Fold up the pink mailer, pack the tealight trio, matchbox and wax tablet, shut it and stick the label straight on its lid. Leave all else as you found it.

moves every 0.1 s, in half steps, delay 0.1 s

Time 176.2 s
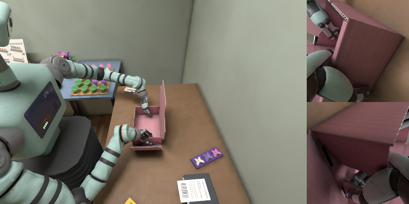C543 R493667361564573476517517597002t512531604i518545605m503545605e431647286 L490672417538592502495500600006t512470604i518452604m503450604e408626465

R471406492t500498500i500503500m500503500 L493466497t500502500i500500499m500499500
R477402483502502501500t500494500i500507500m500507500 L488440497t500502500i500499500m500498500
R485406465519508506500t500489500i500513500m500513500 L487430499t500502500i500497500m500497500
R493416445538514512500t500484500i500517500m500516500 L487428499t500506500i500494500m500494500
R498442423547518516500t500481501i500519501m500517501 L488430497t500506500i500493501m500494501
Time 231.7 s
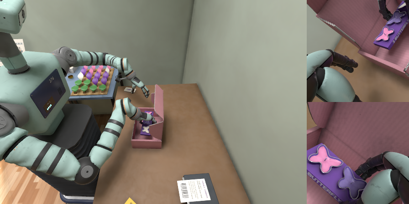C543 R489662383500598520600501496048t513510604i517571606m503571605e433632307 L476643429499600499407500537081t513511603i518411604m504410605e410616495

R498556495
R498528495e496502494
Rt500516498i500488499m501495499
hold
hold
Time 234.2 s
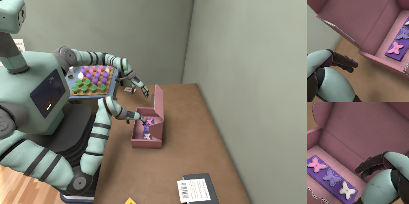C543 R472645370501598519600499500067t513500605i518579606m503579605e428633293 L475643429500600499407500537081t513511603i518411604m504410605e410615495

R489492389488482502500
R496494389487480501500
R498494390487480499500
R500492389487482499500
R507492389489482500500
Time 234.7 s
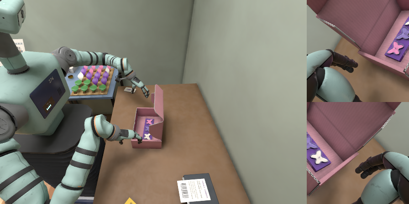C543 R470644339500600509598499518067t513500605i518579606m503579605e415625265 L476643428499600499407500537081t513511603i518411604m504410605e410615495

R509494388489482500500
R509494393487486499500t500502500i500498500m500497500
R501498411492514499500t500503500m500499500e453478462
R492506429497544501500t500512501i500493501m500496500e465494480
R488508436499556502500t500502500i500499500m500499500
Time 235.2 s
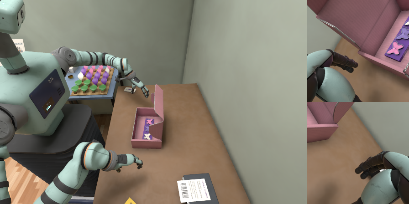C543 R472643311500600501598500519063t513502605i518577606m503578605e401616251 L475643428499600499407500537081t513511603i518411604m504410605e410616495

R489508439498558499500t500508500i500495500m500496500
R488508438498560499500t500495499i500503499m500501500
R488508436498560499500m500501500
R490510437498558499500
R489514441498556499500i500501500
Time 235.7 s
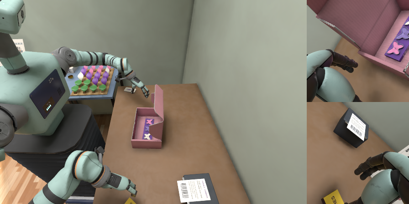C543 R469646293500600500594500465060t513504604i518576605m503576605e395614248 L475643428499600499407500537081t513511603i518411604m504410605e410616495

R489526450500544500500
R493540460500528500500
R496552479498514499500
R496556494
R496534500
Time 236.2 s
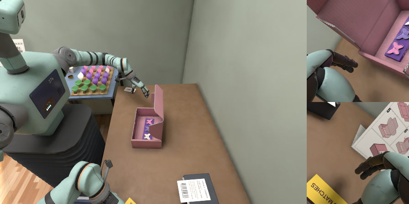C543 R468657283500600500580500439062t513502604i518577605m503577605e391618249 L475643428499600499407500537081t513511603i518411604m504410605e410616495

R497508501
hold
hold
R499518502
R499538502500502500500
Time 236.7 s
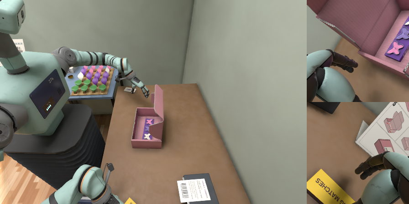C543 R468661283500600500580500439062t513502604i518577605m503577605e390620250 L475643428499600499407500537081t513511603i518411604m504410605e410616495

R498546499
R497544501t500504500i500497500m500497500
R497534501i500498500m500499500
R497526501t500510500i500495500m500497499
R497512501t500502500i500499500m500499500
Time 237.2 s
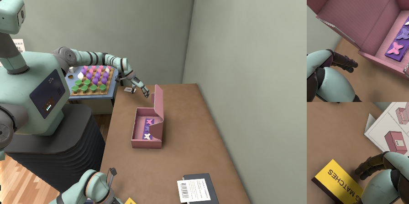C543 R468673283500600500579500439057t513505604i518574605m503575605e389625252 L475643428499600499407500537081t513511603i518411604m504410605e410616495

R498502499t500507500i500495500m500497500
Rt500497500i499500500m500499500
Rt500502500i500498500m500497500
Rt500504500i500495500m500492500
Ri500495500m500489500
Ri500495500m500495500
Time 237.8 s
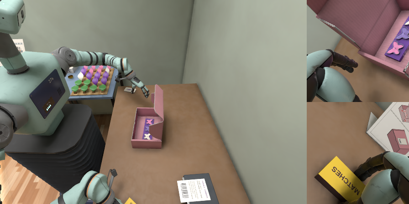C543 R468674283500600500579500439046t513511604i518569605m503569605e389625252 L475643428499600499407500537081t513511603i518411604m504410605e410616495

Rt500504500i500495500m500495500
Rt500499500i500495500m501500500
Rt500502500i500498500m500499500
Rt500509499i500496499m500497499
Rt501517497i500492499m500495499
Rt501518497i500491499m500494499
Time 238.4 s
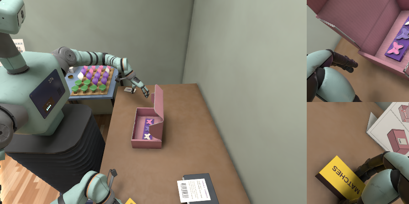C543 R468674283500600500579500439038t513514604i518564605m503565605e389625252 L475643428499600499407500537081t513511603i518411604m504410605e410616495

Rt501518496i500489498m500492498
Ri500488498m500491498
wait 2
R497466501
R497434501t501516497i499490498m500493498
R499422502t501516497
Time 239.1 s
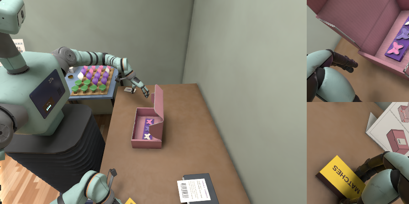C543 R468669283500600500579500439036t513515604i518564605m503564605e389623251 L476643428499600499407500537081t513511603i518411604m504410605e410616495

R500420500t501515498i499491499m500493499
R500422500i500492499
R499428508500498500500m501494499
R501452548500488500500t500514498
R503478589500476500500t500512498i500493499
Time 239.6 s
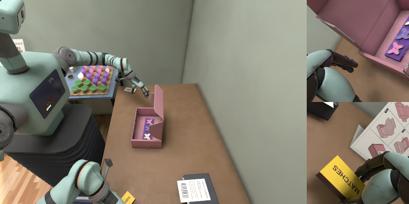C543 R468650285500600500580500440036t513514605i517564605m503564605e395617249 L475643428499600500407500537081t513511603i518411604m504410605e410616495

R504488606500472500500t500511498i500494499m500495499
R504490611500472500500t500510498i500495499
R504490611500470500500
R502490610502470501500
R502490610502470501500t500513498i500493499
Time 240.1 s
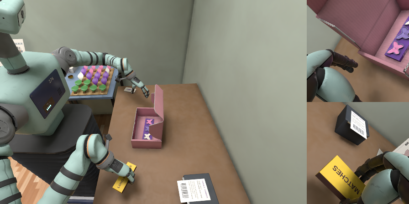C543 R469647315500600499593499464037t513514604i518564605m503564605e412624263 L476643428499600500407500537081t513511603i518411604m504410605e410616495

R503492608502470501500t500515498m500494499
R503494608502470501500i500492499
R503494608502472501500m500494498
R501496607503478499500t500513498
R501496607501484498500t500512498i499493499
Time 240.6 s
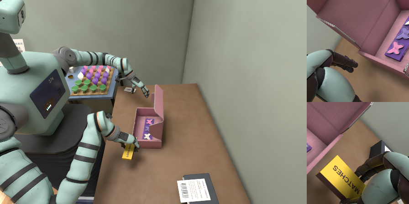C543 R471646345500600499600500491037t513514605i518564605m503564605e428628283 L476643428499600500407500536081t513511603i518411604m504410605e410616495

R503496608500490500500t500511498i500494499m500495499
R508498608
R522500601503500499500
R542506590t501512498
R565516567
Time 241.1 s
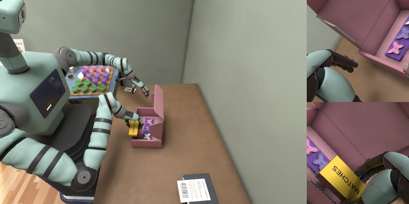C543 R475647375500600499600500497037t513514605i518564605m503564605e438626309 L475643429499600499407500536081t513511603i518411604m504410605e410615495

R579532545t501513498i499493499m500494499
R560562524
R530584506
R510576498
R501554494e492510494
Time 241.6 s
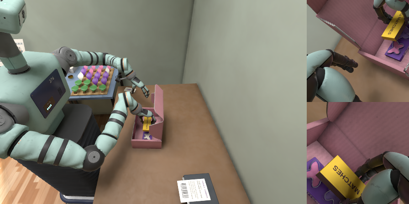C543 R489662385499600499600501497037t513514605i517564605m503564606e439626316 L476643429499600499407500537081t513511603i518411604m504410605e410616495

R498528495
hold
R499500497
hold
Rt500509499i500496500m501496499
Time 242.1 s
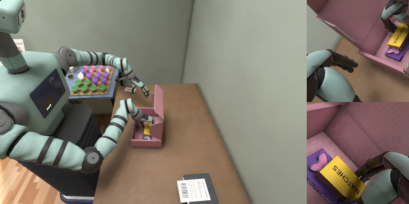C543 R489668384500600500600500497038t513513605i517564606m503564606e438626315 L475643429499600499407500537081t513511603i518411604m504410605e410615495

Rt500503500i500499500m500499500
Rt500499500i500501500m500501500
Rt500499500i500501500m500501500
Rt500498500i500502500m500502500
Rt500498500i500502500m500503500
Rt500495500i500506500m500506500
Rt500494500i500506500m500507500
Ri500505500
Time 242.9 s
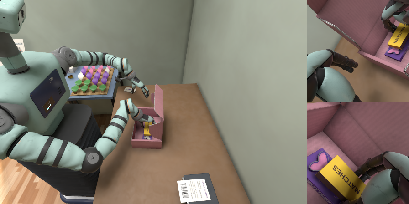C543 R489668384500600500600500497049t513508605i517570606m503570606e438626315 L476643429499600499407500537081t513511603i518411604m504410605e410615495

Rt500498500
R496488498 L495498502500504500500t500492502i500502501m500503500
R496450498 L484500528500526500500t500491501i500505501m500505500
R491412496 L470502554500548500500t500492501m500505500
R465408491e508488491 L465504566500556500500i500506500m500505500e433472539
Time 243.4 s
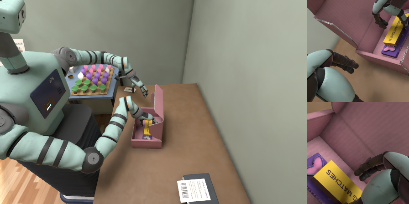C543 R489658384500600500600500497054t513506605i517572606m503573606e439624315 L472643435499600500416500554075t513503604i518415605m504415605e402612500

R439422480 L464504567501556498500t500498500i500501500m500501500e440478528
R426446459 L465502566500558500500t500494501i500504501m500502500e452480521
R425466441 L466502564500558500500t500501500i500501500m500503500e464486513
R448482419499494502500 L466504564500558500500i500502500e474490509
R474492399499488502500 L465506566502558501500e484490506
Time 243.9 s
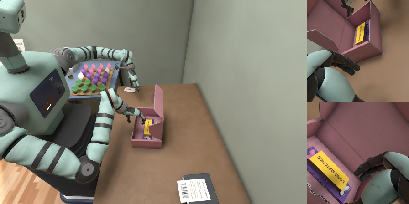C543 R472645371501600501600499499054t513506605i517572606m503573606e435629302 L463645454501600499457501590069t513501605i518420606m504419605e389607505

R487494390499484502500 L465504566502558501500t500501500e494490504
R491494389497482501500 L464504567502560501500
R495494391497482501500 L464504567502560501500
R499494391499482502500 L465508566501558503500
R502494390499480502500 L467520560501548503500
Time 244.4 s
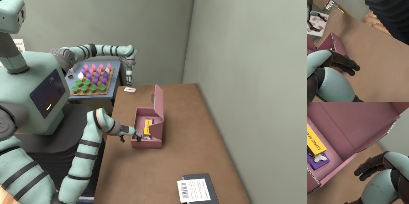C543 R471644342500600500599499516054t513506605i517572606m503573606e422625272 L454647472501600499511501599070t513502605i518420605m504419605e387603507

R506494391499480502500e427474416 L471536551504536502500
R508494392500482500500 L482552531504520502500
R507494398498484499500 L491562511
R504496436498490499500 L496540500
hold
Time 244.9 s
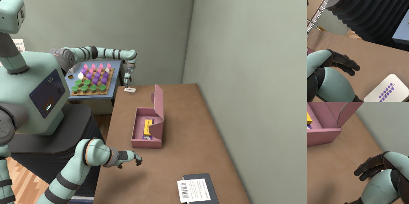C543 R473643316500600500595500531054t513506605i517572606m503573606e404618253 L450660480500600499528501596070t513502605i518420605m504420605e388609505

L498500499
hold
hold
R498496499
L500506500
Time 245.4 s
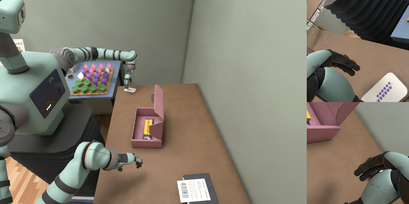C543 R473643316500600500595500531054t513506605i517572606m503573606e404618253 L450660480500600500528500596070t513502605i518420605m504420605e388609505

L503526503
L505540504
L503546503
L499540502t500498500i500502500
L498530499t500495500i500503500m500502500
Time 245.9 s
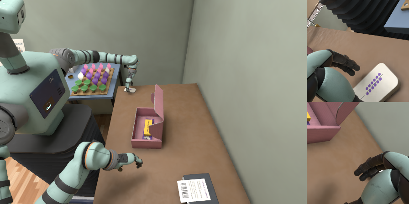C543 R473643316500600500595500531054t513506605i517572606m503573606e404617253 L451671481500600500528500596069t513501605i518420605m504420605e389616502

L496518498t500499500i500501500
Lt500498500i500502500
L498498499t500491500i500507500m500504500
Lt500498500i500501500m500501500
Lt500493500i500504500m500503500
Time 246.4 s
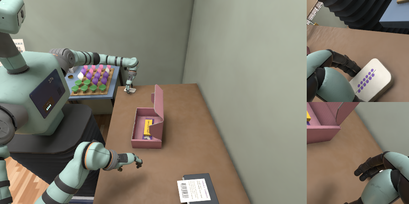C543 R473643316500600500595500531054t513506605i517572606m503573606e404617253 L451674481500600500528500596057t513494605i518426606m504423605e389618501

Lt500488499i500508500m500507500
Lt501483499i500512500m500508500
Lt501483498i500512499m500509499
Lt501484497i500513498m500508499
Li500514498m500508499
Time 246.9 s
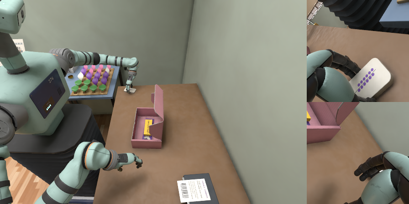C543 R473643316500600500595500531054t513506605i517572606m503573606e404617253 L451674481500600500528500596045t513488605i518430605m504429605e389618501

Lt501484497
Lt501483497i499512499
hold
L498480499
L498448499
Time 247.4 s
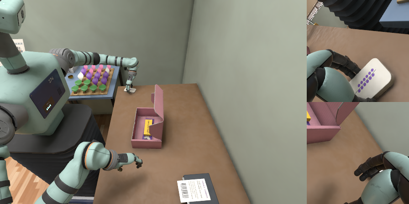C543 R473643316500600500595500531054t513506605i517572606m503573606e404617253 L451672481500600500528500596045t513488604i517431605m504430605e389617502

L498428499e499464517
L498424499
L498424499
L498422499
L505438483500488500500
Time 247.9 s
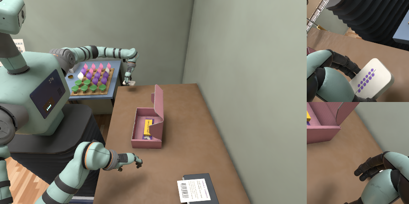C543 R473643316500600500595500531054t513506605i517572606m503573606e404618253 L451652481500600500528499596045t513488604i517431605m504430605e388604506

L521468457500462500500
L532488437498444499500
L534492432498438499500
L532492431498438499500
L532492431498438499500t500484498i500511499m500505500e501520494
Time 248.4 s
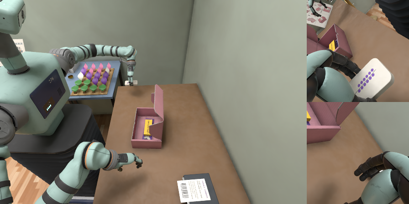C543 R473643316500600500595500531054t513506605i517572606m503573606e404618253 L459648465499600501479499598045t513488604i517431605m504430605e387605506

L534492432499438497500e508520492
L535492430499438497500e516512494
L532492431499438497500e526510491
L532492431499438497500t501485498i500510499m500505499e536514487
L529494428499438497500t501486498e548522479
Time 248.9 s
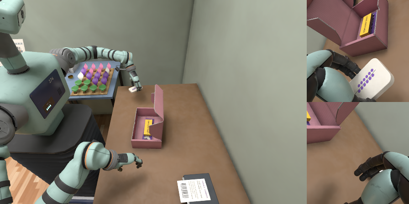C543 R473643316500600500595500531054t513506605i517572606m503573606e404618253 L469647447499600501428498570045t513488605i518431605m504430606e393608504

L524494425499438497500e557532470
L516494424499438497500i500509499e565540461
L507494423499438497500e572544449
L503494423501442498500e577544438
L498494423501450498500
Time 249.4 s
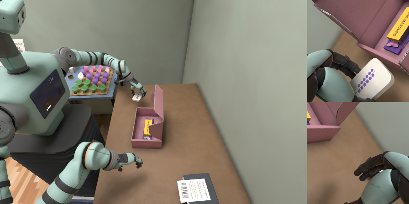C543 R473642316500600500595500531054t513506605i517572606m503573606e404617253 L473646426499600501402499519045t513488605i518431605m504430605e412618492

L497496422499466497500
L497494422
L496496424
L496496424500500500500
L501496426
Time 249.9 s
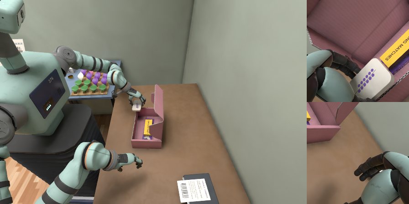C543 R473643315500600500595500531054t513506605i517572606m503573606e404617253 L473646405500600500400500503045t513488605i518431605m504430605e428625473

L509500428
L524502434
L542504444
L552510455
L556518466
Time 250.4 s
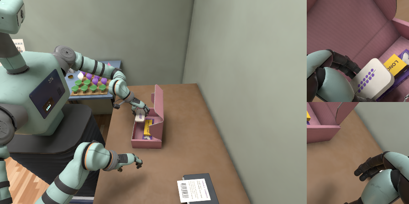C543 R473643315500600500595500531054t513506605i517572606m503573606e404617253 L482648387499600501400499503045t513488605i518431605m504430605e437625456

L546534479
L528554490
L512560498
L501556503
L498538504
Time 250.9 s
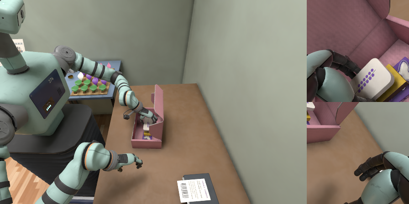C543 R473643315500600500595500531054t513506605i517572606m503573606e404617253 L489662384500600501400499503045t513488605i518431605m504430605e436629453

hold
L498500504
hold
Lt502486498i499509499
hold
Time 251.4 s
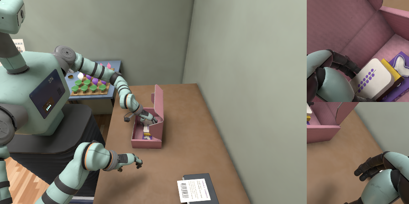C543 R473643315500600500595500531054t513506605i517572606m503573606e404617253 L489664384500600500400500504045t513488605i518431605m504430605e436629453

hold
L498496504
hold
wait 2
Lt500492500i500505500m500503500
Lt499500500i500501500m500501500
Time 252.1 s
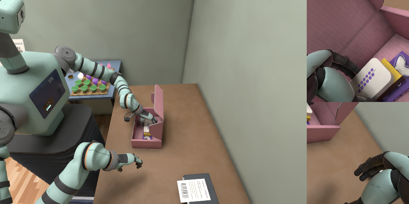C543 R473643315500600500595500531054t513506605i517572606m503573606e404617253 L489664384500600500400500503045t514489605i517431605m503430605e435629453

Lt500501500i500499500m500499500
Lt500501500i500498500m500498500
Lt500501500i500497500m500497500
Lt500502500i500497500m500497500
Lt500507500i500494500m500494500
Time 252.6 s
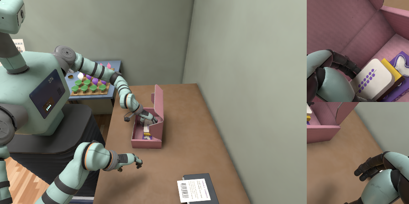C543 R473643315500600500595500531054t513506605i517572606m503573606e404617253 L489664384500600500400500503051t513491605i517428605m503428605e435629453

Li500496500m500496500
hold
Lt499502500
L495474502
L490434502e516480503
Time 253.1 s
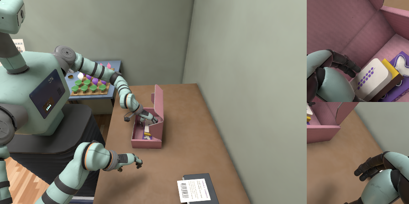C543 R473643315500600500595500531054t513506605i517572606m503573606e404617253 L489664384500600500400500503061t513498605i517424605m503424605e436629453

L472418510
L444428524
L431446540500502500500
L430466557502508501500
L447478577501516503500
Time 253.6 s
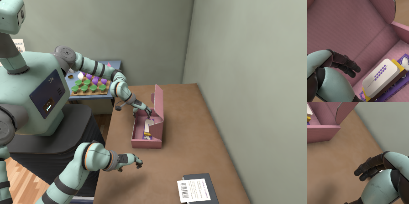C543 R473643315500600500595500531054t513506605i517572606m503573606e404617253 L477646390501600500400501505062t513498605i517424605m503424605e434627462

L475488594501522503500
L493494602502524501500
L499494604502526501500
L507492599499526502500
L520488594500524500500
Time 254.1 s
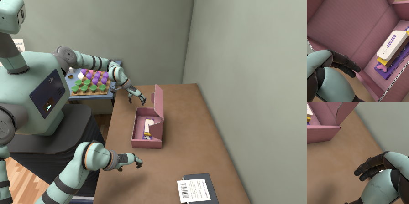C543 R473643316500600500595500531054t513506605i517572606m503573606e404617253 L473644416500600500404500527062t513498605i517424605m503424605e416619489

L522488570501518498500
R498498499 L511492531
L502496505502502501500
hold
L498498499500500500500
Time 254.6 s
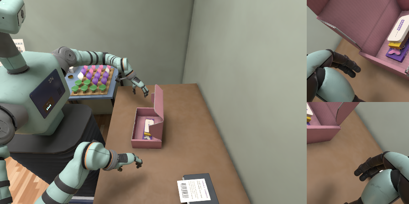C543 R473643316500600500595500531054t513506605i517572606m503573606e404618253 L476642428500600500407500537062t513498605i517424605m503424605e411614495

hold
hold
hold
hold
R498498499 L496498498
L496500498
